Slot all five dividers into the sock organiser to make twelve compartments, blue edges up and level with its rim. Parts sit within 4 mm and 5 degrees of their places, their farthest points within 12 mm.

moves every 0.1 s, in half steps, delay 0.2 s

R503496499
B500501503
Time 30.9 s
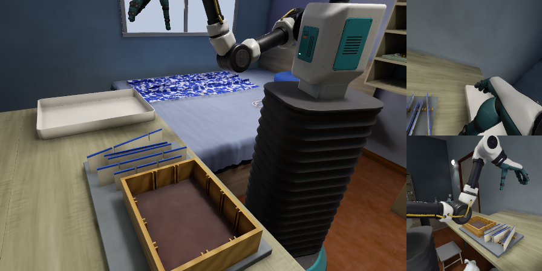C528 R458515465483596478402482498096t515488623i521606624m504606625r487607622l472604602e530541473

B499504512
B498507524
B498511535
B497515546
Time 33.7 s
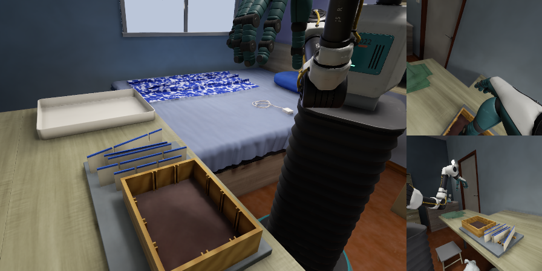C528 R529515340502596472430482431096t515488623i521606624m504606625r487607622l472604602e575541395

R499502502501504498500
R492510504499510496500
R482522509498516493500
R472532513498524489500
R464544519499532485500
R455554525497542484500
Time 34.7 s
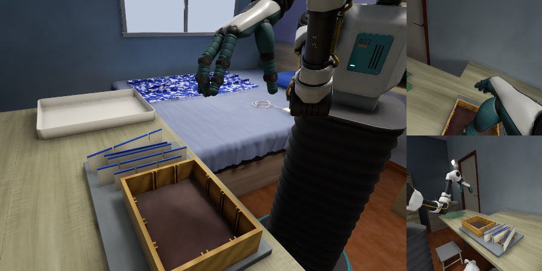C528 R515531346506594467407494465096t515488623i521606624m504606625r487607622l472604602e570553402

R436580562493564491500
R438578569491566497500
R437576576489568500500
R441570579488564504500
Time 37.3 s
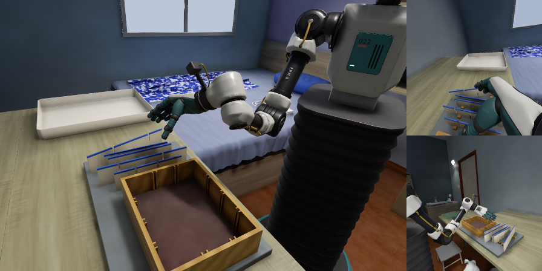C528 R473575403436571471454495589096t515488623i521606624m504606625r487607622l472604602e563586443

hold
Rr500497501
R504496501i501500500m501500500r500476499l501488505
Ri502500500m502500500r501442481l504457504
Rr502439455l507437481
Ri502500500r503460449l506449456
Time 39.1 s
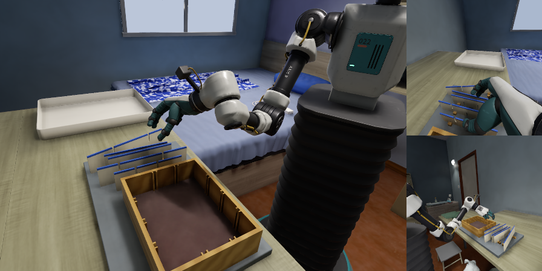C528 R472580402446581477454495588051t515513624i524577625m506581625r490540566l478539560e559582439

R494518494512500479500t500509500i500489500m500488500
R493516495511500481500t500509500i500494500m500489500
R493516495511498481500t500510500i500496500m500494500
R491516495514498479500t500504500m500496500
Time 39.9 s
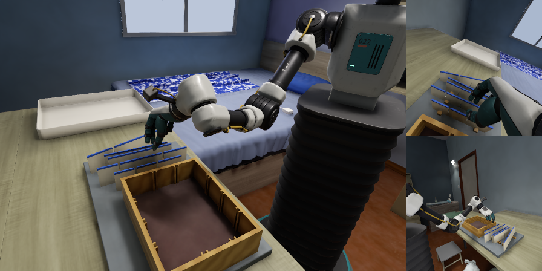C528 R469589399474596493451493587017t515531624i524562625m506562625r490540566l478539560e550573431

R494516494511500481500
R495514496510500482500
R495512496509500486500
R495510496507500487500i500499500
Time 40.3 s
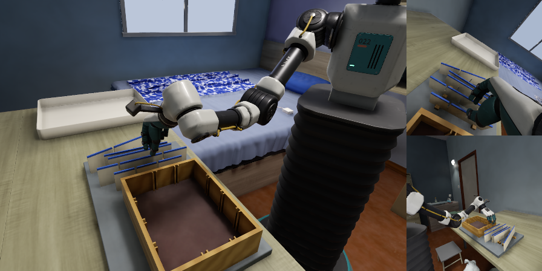C528 R467594399488599501451493587016t515531624i524563625m506562625r490540566l479539559e546566426

R497508497506500489500
R501504498505500491500
hold
hold
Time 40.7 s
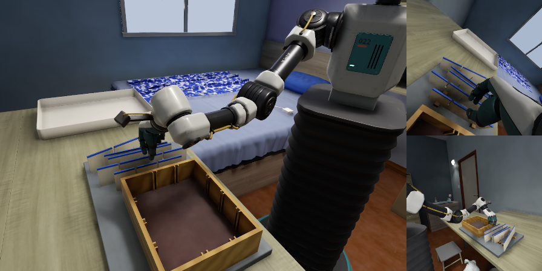C528 R466596398496600506450493586015t515532624i524562625m506562625r490540566l479539559e544560423

hold
R502504501
R502516501
R503532499
R504544499
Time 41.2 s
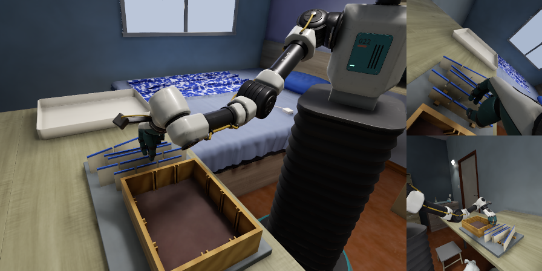C528 R466597398497600506450493586015t515532624i524562625m506562625r490540566l479539559e544560423

R504540501
R504528501
R502512501
hold
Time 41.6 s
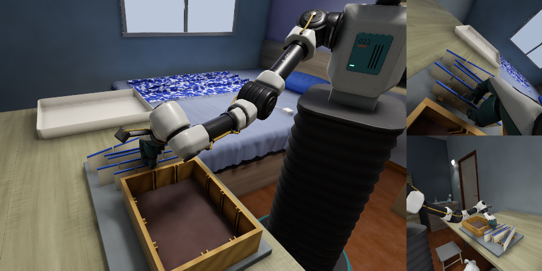C528 R467605398497600506450493586015t515532624i524562625m506562625r490540566l479539559e544561423

hold
hold
hold
Rt500505500i500495500m500495500
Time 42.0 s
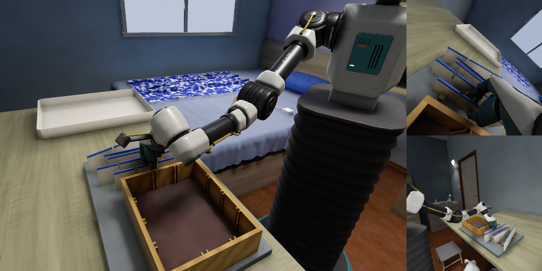C528 R466608398497600506450493586015t515532624i524562625m506562625r490540566l479539559e545561423

hold
Rt500505500i500495500m500494500
Rt500505500i500495500m500494500
Rt500504500i500495500m500494500
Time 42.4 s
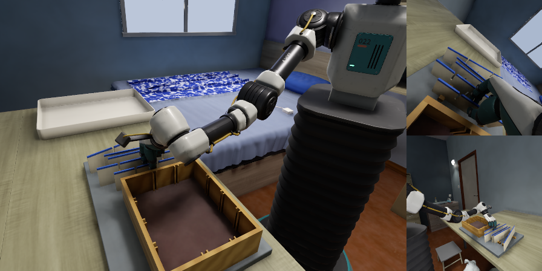C528 R466608398497600506450493586007t515535624i524558625m506558626r490540566l479539559e545561423

Rt500505500i500494500m500495500
Rt500504498i499498499m500498498
Rt501511496i498496498m499496497r500500498l500500498
Rt502517493i498494496m499493495r500500497
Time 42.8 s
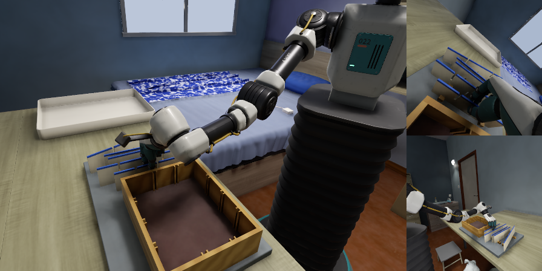C528 R466607398497600506450493586001t515538625i525553626m507553627r490540566l479539559e545561423

Rt502517493i498493497m499492496l501500497
R504492501t502517494i498492497m499491496r500500497
R504482501r500500497l501500498
R503470503t502516494l500500498
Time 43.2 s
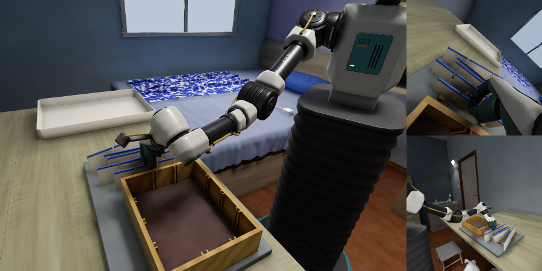C528 R466608398497600506450493586000t515540624i523554625m506553625r490540563l479539557e545561423

R501448503r500500497l500500498
R502430501
R502418501r500501497l500501498
R504420501
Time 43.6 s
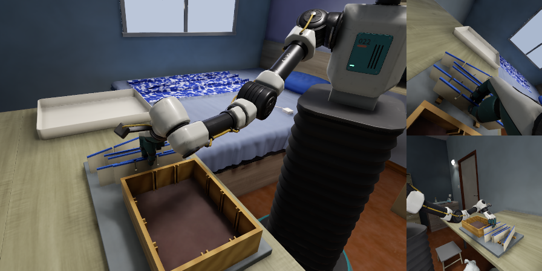C528 R466598398497600506450493586000t515539624i523554625m506553625r491540559l479539554e544560423

R504436501
R504456501t501516494r499501498l500501498
R502476501
R502490501
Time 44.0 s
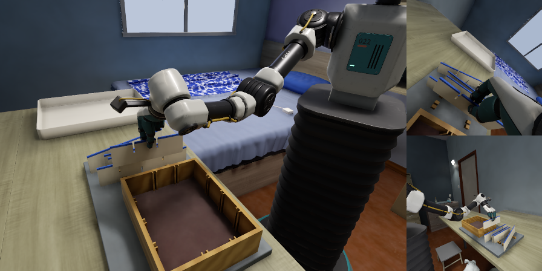C528 R466585398497600506450493586000t515539624i523554625m505553625r490541557l479541552e542557422

Rr500502499
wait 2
R504494499500496500500
R508494496500490500500
R511494493500480500500
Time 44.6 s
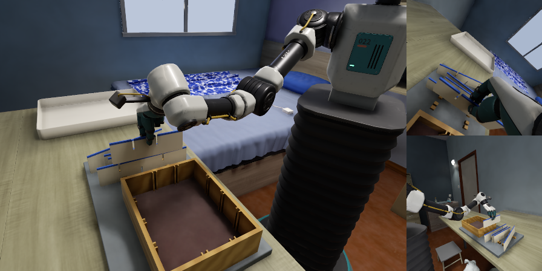C528 R466585398497600506450493586000t515539624i523554625m505553625r490543556l478541551e542557422

R513494488499470502500
R517494481499458502500
R521496476500448500500
R525496471500436500500
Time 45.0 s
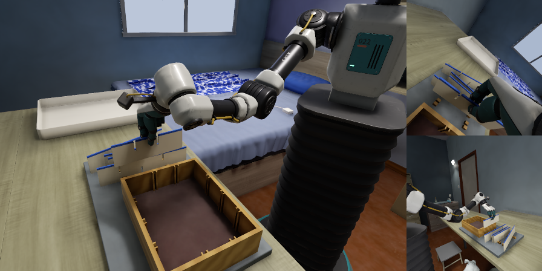C528 R468584396495600505436493576000t515539624i523554625m505553625r490543556l478541551e546563424

R526496467500428500500
R529496466499422502500
R532496464499416502500
R532496463500414500500
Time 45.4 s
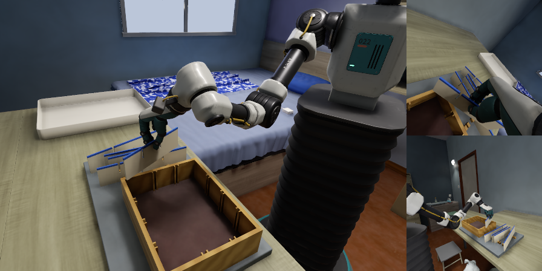C528 R473584389494600503408493538000t515539624i523554625m505553625r490543556l478541551e553573429

R530496462500414500500
R530496462500412500500
R530496462500412500500
R530496464498414499500
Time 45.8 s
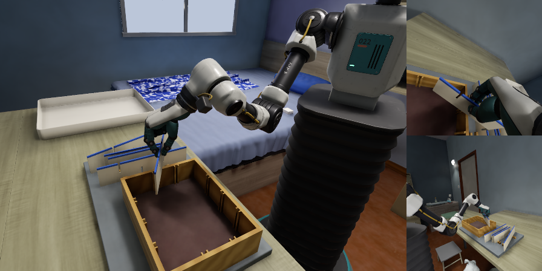C528 R478584382493600499402493484000t515539624i523554625m505553625r490543556l478541551e555578435

R530496462498414499500
R530496462498412499500
R528496461498412499500
R528496461500412500500
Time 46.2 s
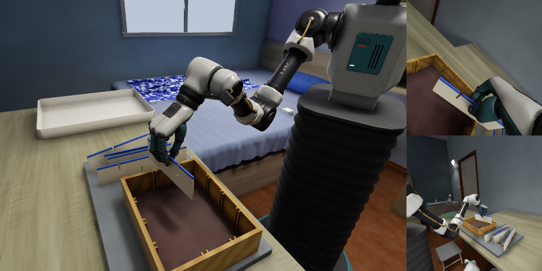C528 R485584372495600494437493423000t515539624i523554625m505553625r490543556l478541551e549578442

R528496463500416500500
R528494463499418497500
R526494467499422497500
R523498470498432499500
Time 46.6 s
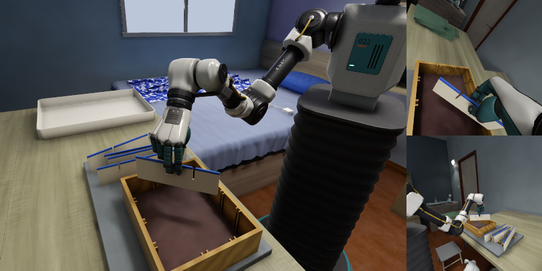C528 R490584365498600493487493401000t515539624i523554625m505553625r490543556l478541551e543573441

R522502474500442500500
R517504481500454500500
R514506486500466500500
R509506493500478500500
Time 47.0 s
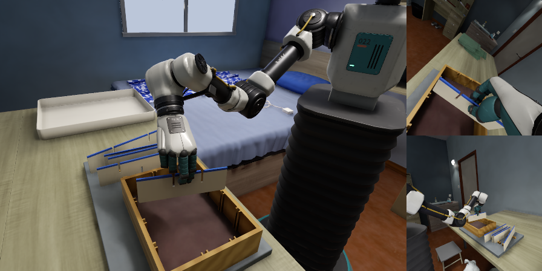C528 R495585358503600493541492409000t515539624i523554625m505553625r490543556l478541551e538561430

R506502496500488500500
Rt500516494i499492497
hold
R504496501500500500500
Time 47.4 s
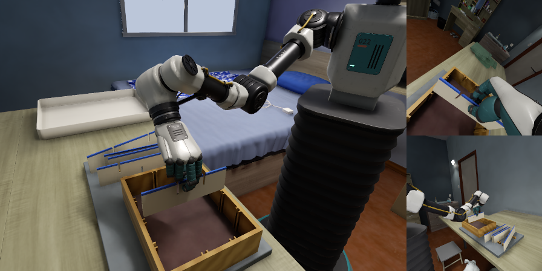C528 R496587356505600493554492416000t515539624i523554625m505553625r490543556l478541551e538557427

hold
hold
hold
R503498499500502500500
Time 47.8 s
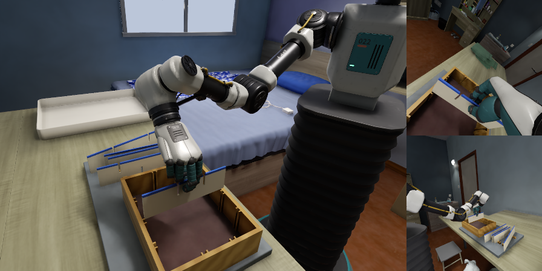C528 R496587356505600493554492416000t515539624i524553625m505553626r490543556l478541551e538557427

R503502499499504502500
R503504499497504501500
R504504501
R504506501500502500500
R502510501
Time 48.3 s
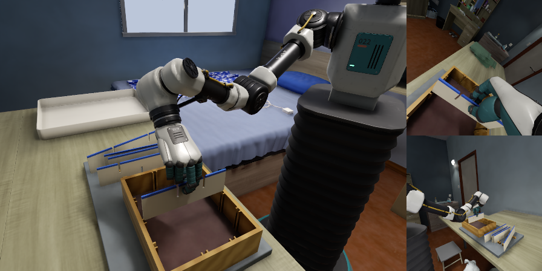C528 R496588355504600492552491415000t515539624i524553625m505553626r490543556l478541551e538558428

R502512501
R504510501
R504504501
hold
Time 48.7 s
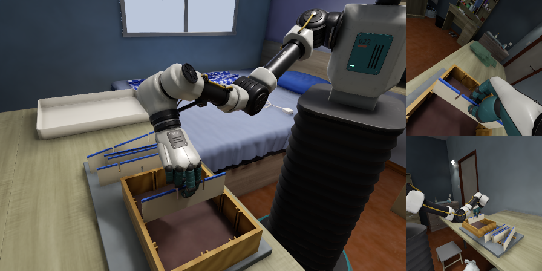C528 R496591356504600493551491414000t515539624i524553625m505553626r490543556l478541551e538559428

hold
R504504501
R504516501499500502500
R504528499
R503536499
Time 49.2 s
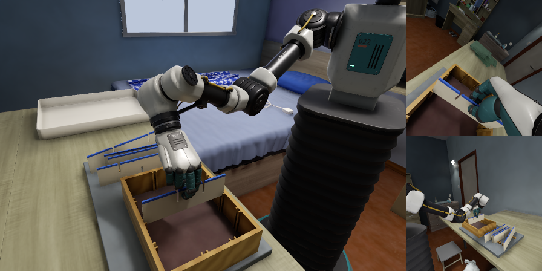C528 R496593356504600492551491415000t515539624i524553625m505553626r490543556l478541551e539560429

R504540501
R504538501
R504530501
R502520501
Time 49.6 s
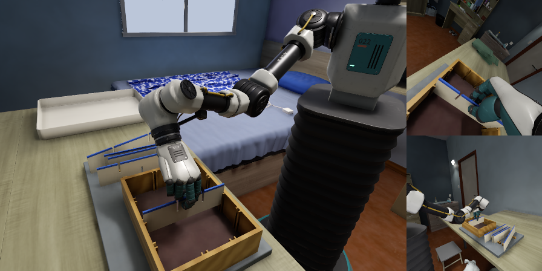C528 R496600355504600492551492415000t515539624i524553625m505553626r490543556l478541551e540561429

R502510501
R502502501
R504498501
hold
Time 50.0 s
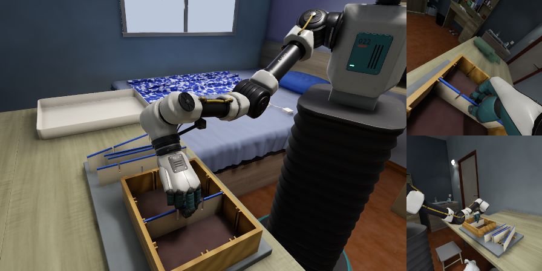C528 R496606355504600492551492415000t515539624i524553625m505553626r490543556l478541551e540562429

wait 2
Rt500508497i499496498m500496498
R502494501t500499500i500499500m500499500
R502486501t500498500i500502500m500502500
R502476501t500496500i500505500m500504500
R502458501t500493500i500509500m500509500r500499502l500499501
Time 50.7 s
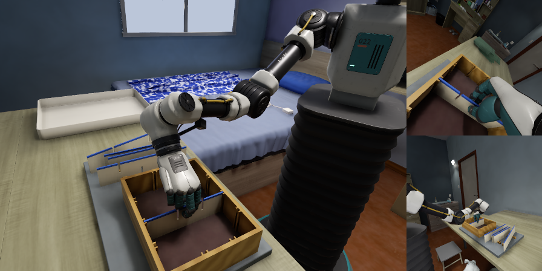C528 R496606356504600492551492415000t514538624i524553625m506553626r490543556l478541551e540562429

R503442503m500508500r500497503l501497503
R499434508499500502500t500497500i500504500m500505500r500498506l500498505
R493438519499498504500r500499504
R482456538496496505500m501500500r500500503l500500503
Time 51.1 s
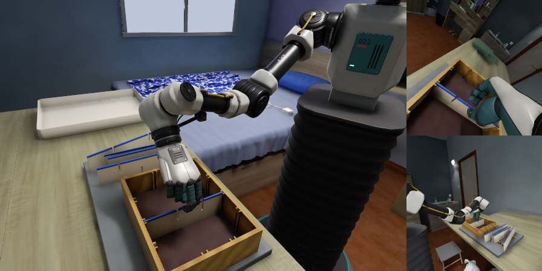C528 R496597356503600492551492415016t514531624i524562626m506562626r490541558l479539553e539561429

R471472558495494509500r500501504
R461486575493492513500l501500502
R452494589491492514500r500500502
R446498600490490516500r500500502l501500502
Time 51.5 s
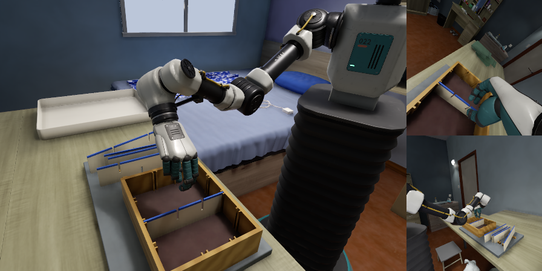C528 R491589365498599489554492416016t514532624i524562625m506562626r490541563l478539557e534563439

R445498603490490518500r500499501l500500502
R443498607488490517500r500499501
R441498607488490515500
R441496607488490515500
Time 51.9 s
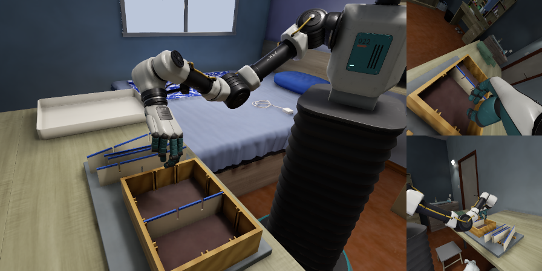C528 R478589386487597481561493421016t514532624i524562625m507562626r490541566l479539559e527563462

R441498607488490517500
R443500607486490516500
R444504605486490514500
R446512600486490514500
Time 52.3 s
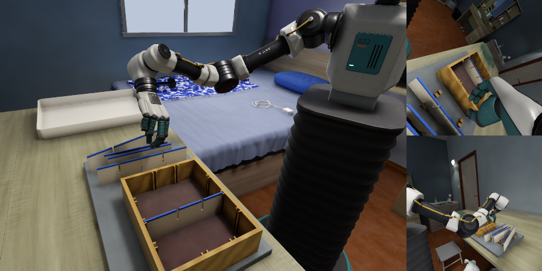C528 R465589408478593471568493427016t514532624i524562625m507562626r490540566l478539559e522555483

R449520590488490515500
R461524575490492511500
R471524560493494508500
R482520538496496505500
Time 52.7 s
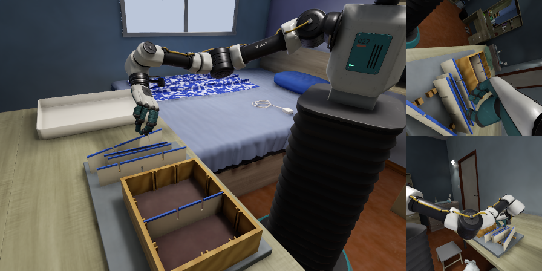C528 R454592426472588461573494432016t514532624i524562625m507562626r490540566l478539559e520549491

R493512521499498504500
R499502508
hold
hold
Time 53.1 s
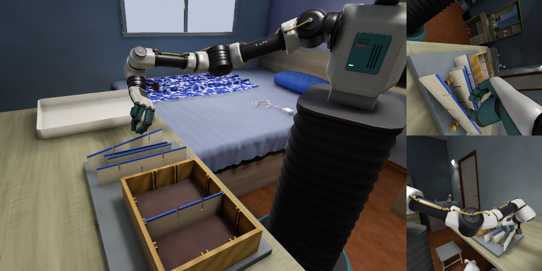C528 R449596435469585457575494434016t514532624i524562625m507562626r490540566l478539559e519547490

hold
R504504499
R504514499
R504534499
R504548499
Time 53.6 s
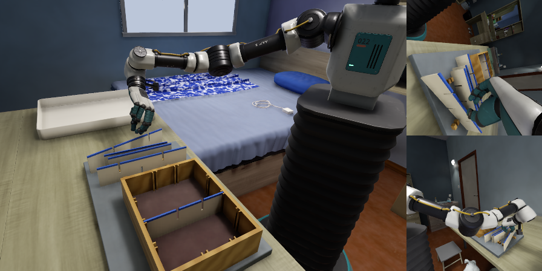C528 R448597435469585457575494434016t514532624i524562625m507562626r490540566l478539559e519547489

R504542499
R504528501
R506510502
hold
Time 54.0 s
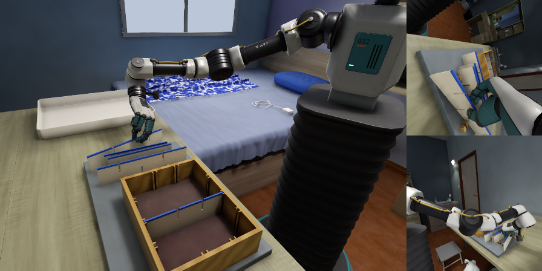C528 R448607435469585457575494434016t514532624i524562625m507562626r490540566l478539559e519550483

R506496502
hold
hold
hold
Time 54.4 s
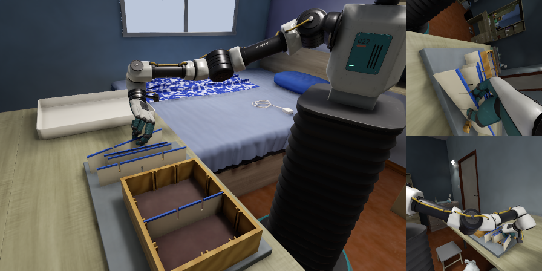C528 R448608435469585457575494434016t514532624i524562625m507562626r490540566l478539559e519550483

hold
R508494501
hold
hold
R506494500
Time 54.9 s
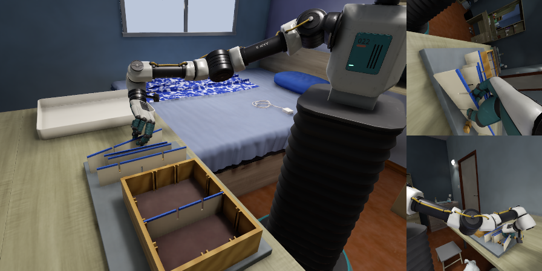C528 R449608435469585457575494434016t514532624i524562625m507562626r490540566l478539559e519551484

hold
hold
Rt501505500i500495500m500494500
hold
Rt500505500i500495500m500494499
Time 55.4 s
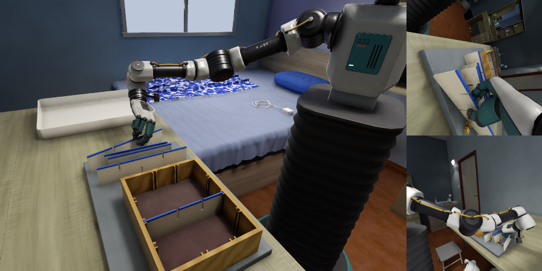C528 R449608435469585457575494434016t514532624i524562625m507562626r490540566l478539559e520551484

Rt500505500i500495500m500494499
Rt500504500i500495500m500494500
Rt500504500i500495500
R504490499t500504498i499498499m499499499
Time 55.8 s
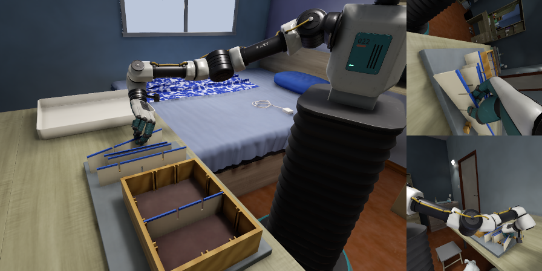C528 R449608435469585457575494434003t515538625i524555626m507555625r490540566l478539559e520551484

R504478499t501511496i498497498m499497497r500501498l500501498
R504458499t502517493i498494497m499494495r500500497l501500497
R506436500t502517494m499493496l501501497
R506422500i499492497m499492496r500500497l501501497
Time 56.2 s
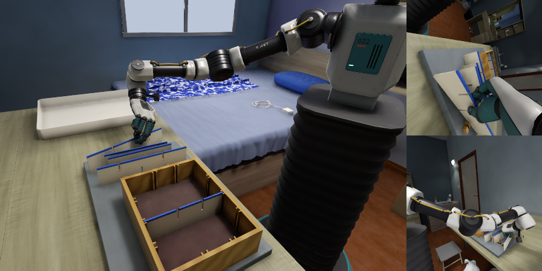C528 R449607435469585457575494434000t515538624i524554625m506554625r490540565l478539559e520550485

R506416500r500500497
R506426502i498492497l500500498
R504444501r500500497l500500498
R504466499
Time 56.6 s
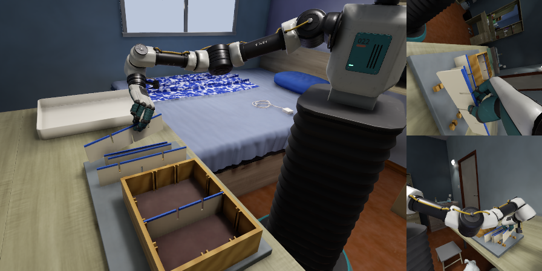C528 R449591435469585457575494434000t515540624i524553625m505554625r490540561l479540555e519544494

R504482499r500501497l500501498
hold
hold
Rt501515494r499501499l500501498
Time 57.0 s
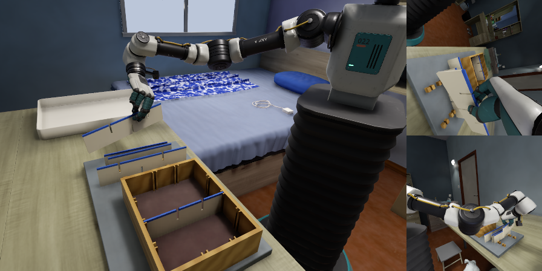C528 R449585435469585457575494434000t515540624i524554625m505554625r491541558l479541553e519543495

R504496499
hold
R503498499r500501499
hold
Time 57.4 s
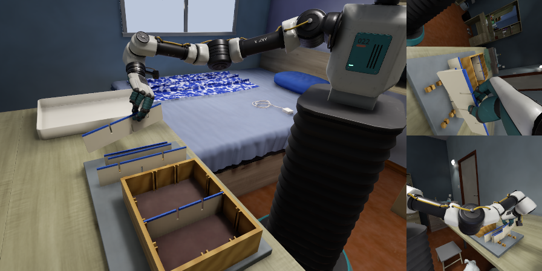C528 R449585435469585457575494434000t515540624i524553625m505554625r490542557l478542551e519543495

hold
hold
R504490501
R504484501
